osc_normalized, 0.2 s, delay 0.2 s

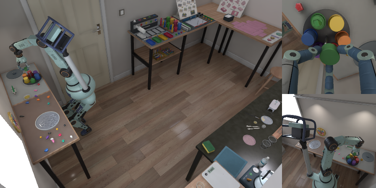R 297 -268 152, 0 -1 -100, 50 -87 1, 37, tips 0 -25 146, 24 14 146, -23 14 146. Base. Camera 294 1712 1411, -42 -56 -71, -80 59 1

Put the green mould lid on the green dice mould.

[-0.008, 0.106, -0.168, 0.002, -0.006, 0.026, 0.69, 0.000, 0.000, 0.000, -0.006, 0.005, 0.001, -0.007, -0.003, 0.001, 0.000, 0.000, 0.000]
